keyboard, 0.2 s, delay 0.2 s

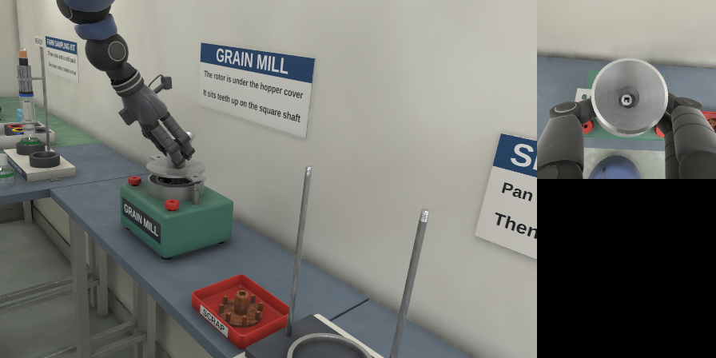R -190 278 963, 42 83 37, 67 -1 -74, 32, tips 0 -27 175, 15 27 177, -15 28 177. Base. Camera 482, 3 31 95, 100 -9 0

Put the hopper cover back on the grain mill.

> d1 f5 w1 q1 x15
